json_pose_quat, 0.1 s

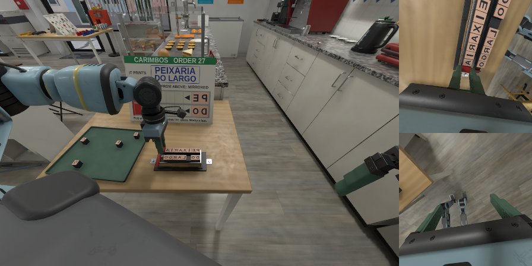R 400 -219 214, 0 0 -100, 0 -100 0, 110. L 431 285 62, -14 -7 -99, -91 -39 16, 19. Base. Camera 209 33 448, 64 29 -71, 41 -91 0
{"right": {"position": [0.400, -0.219, 0.214], "rotation": [0.001, 1.000, 0.000, -0.001], "gripper": 0.110}, "left": {"position": [0.431, 0.285, 0.062], "rotation": [0.068, 0.833, -0.547, -0.042], "gripper": 0.019}, "base": [0.000, 0.000, 0.000]}

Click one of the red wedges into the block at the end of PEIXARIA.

{"right": {"position": [0.400, -0.220, 0.214]}, "left": {"position": [0.432, 0.285, 0.060], "gripper": 0.013}}
